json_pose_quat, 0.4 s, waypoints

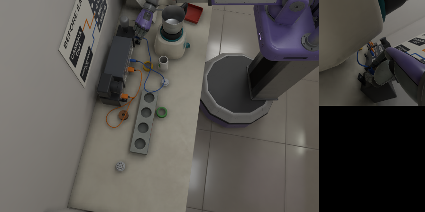R 710 38 50, 42 31 -85, 10 92 39, 7, tips 16 29 122, 15 67 123, 7 34 81, -8 29 73, -17 31 64. Base. Camera 639 785 1169, -2 -32 -95, -100 1 2
{"arm": {"position": [0.710, 0.038, 0.050], "rotation": [0.201, 0.089, 0.958, 0.182], "gripper": 0.007, "thumb": [0.016, 0.029, 0.122], "index": [0.015, 0.067, 0.123], "middle": [0.007, 0.034, 0.081], "ring": [-0.008, 0.029, 0.073], "little": [-0.017, 0.031, 0.064]}, "base": [0.000, 0.000, 0.000]}

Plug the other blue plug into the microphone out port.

{"arm": {"position": [0.687, 0.031, 0.104], "rotation": [0.201, 0.085, 0.959, 0.182], "gripper": 0.006, "index": [0.015, 0.065, 0.123], "middle": [0.006, 0.036, 0.086], "ring": [-0.008, 0.031, 0.077], "little": [-0.018, 0.032, 0.071]}}
